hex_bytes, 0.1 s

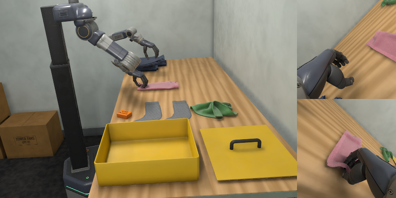R -101 624 1783, 12 99 -1, 99 -12 -5, 16, tips 16 37 121, 21 66 124, 4 70 124, -13 69 122, -28 70 110. L -13 480 2002, 16 99 -4, -95 17 27, 45, tips 15 -17 124, 21 -77 126, 4 -77 125, -12 -78 122, -28 -79 109. Base. Camera 639, -3 38 93, 100 8 0

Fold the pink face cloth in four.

7FF8068007F4802801F0E8048157F87FA7EC7FF8007E97FF8007EE8008007E8800800800800800800800873800800800800800800800800800800800800800800800800800800
